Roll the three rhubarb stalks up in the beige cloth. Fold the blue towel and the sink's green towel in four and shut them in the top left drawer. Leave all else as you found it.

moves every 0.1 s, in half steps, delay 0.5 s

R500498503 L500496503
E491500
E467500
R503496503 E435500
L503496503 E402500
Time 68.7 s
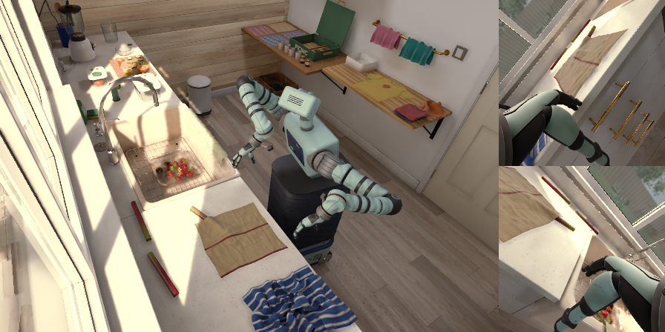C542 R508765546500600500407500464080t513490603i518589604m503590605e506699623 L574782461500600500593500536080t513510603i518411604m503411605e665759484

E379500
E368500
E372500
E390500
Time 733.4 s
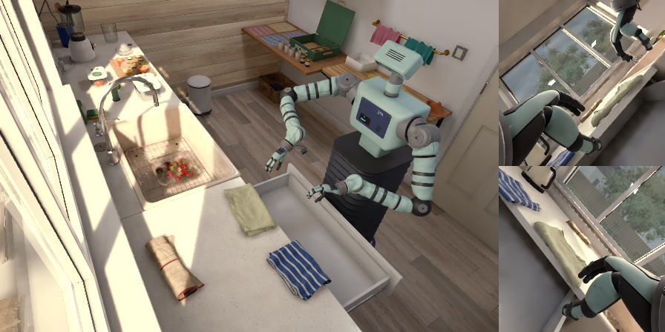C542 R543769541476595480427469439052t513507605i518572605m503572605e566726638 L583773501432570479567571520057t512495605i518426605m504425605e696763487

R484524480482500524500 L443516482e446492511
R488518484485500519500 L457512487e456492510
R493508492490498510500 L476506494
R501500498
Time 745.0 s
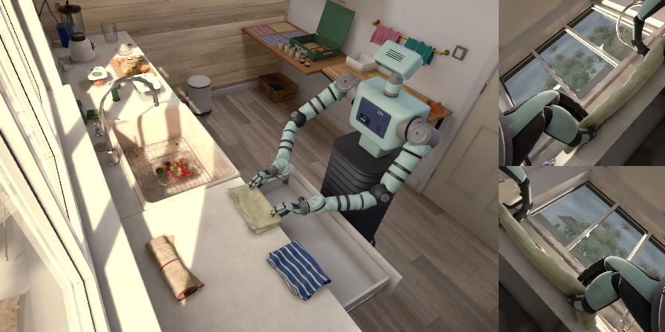C542 R520784525440561448454420460019t513523604i517555605m504555605e579746621 L543784483423560476557580518020t513476604i518444605m504443605e663763503

Rt499498501i500501501m500499501 Lt501492498i500506498m500502499
Rt499502501i500498501m500496501 L504496500t500497500i500504500m500504500
Ri500498501
Rt500503500i500496500m500495500 Lt499500502i500501502m500503501
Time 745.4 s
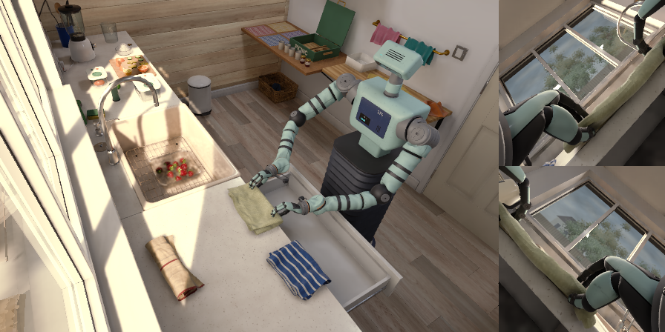C542 R520783525440561448454420460013t513527604i518552605m503553605e579746622 L543783483423560476557580518013t513473604i518448605m503445605e663763503

Rt500505500i500494500m500494500 Lt499499501i500504501m500504501
Rt500505500i500495500m500494500 Lt499497500i500505500m500505500
Rt500505500i500495500m500494500 Lt500495500i500507499m500505500
Rt500506500i500494499m500493499 Lt500495500i500507498m500506500
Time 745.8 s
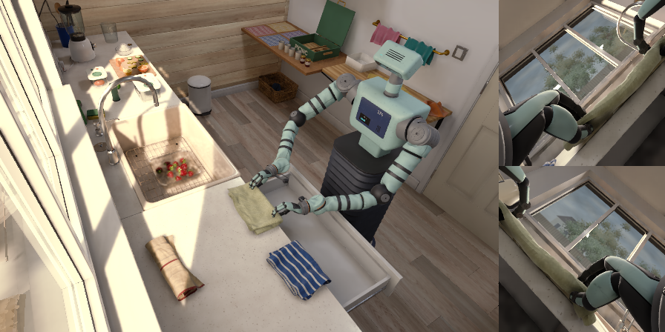C542 R520783525440561448454420460010t513528604i518551605m503550606e579746622 L544784483423560476557580518005t514468603i518452605m503449605e663763503

Rt500507500i500493499 Lt500494500i500507498m500506500
Rt500503499i500493498 Lt500497499i500505498m500507499
Rt500506498m500496498 Lt500491497i499505498m500503498
Rt501518495i499492497m501492497 Lt501482494i498510496m501506497
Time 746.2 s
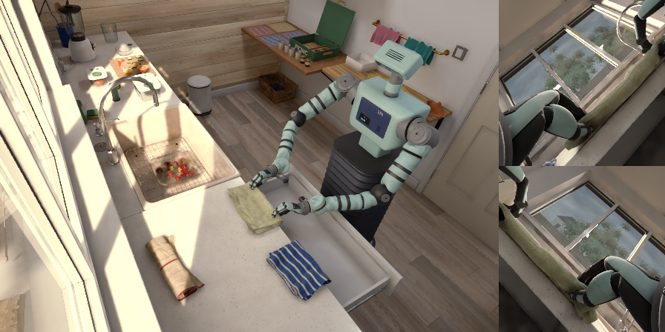C542 R520783525440561448454420460001t513531605i518546606m503545606e579746622 L544784483423560476557580518002t513468605i518455606m503453606e663763503

Rt502526492i498488495m501490496 Lt502473491i498514494m501507496
Rt503531489i497485493m502489494 Lt503471489i498516493m501508496
R503498502
Ri497484493 L503496502
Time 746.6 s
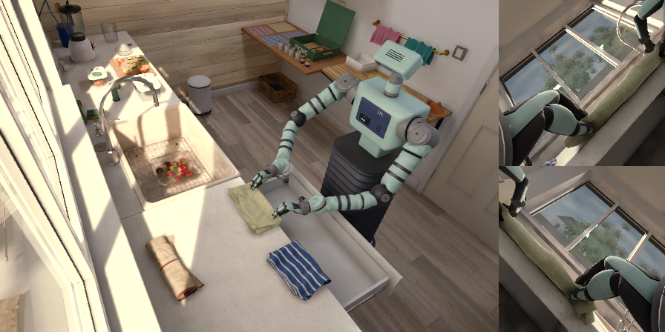C542 R520783525440561448454420460000t512530607i519543606m503542607e579746622 L544784483423560476557580518000t513470606i519457606m503458606e663763503

R501498503 L503498502
R501498503
hold
Ri499482492
